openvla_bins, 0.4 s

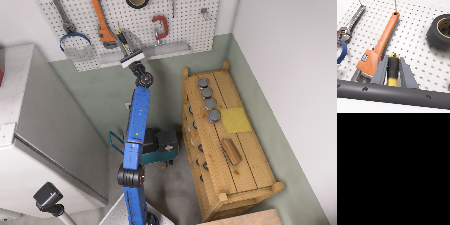R -256 -409 1183, -45 -89 -1, 89 -45 -8, 29. Camera 2264, -5 -53 -85

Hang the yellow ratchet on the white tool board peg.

127 123 133 169 123 127 36
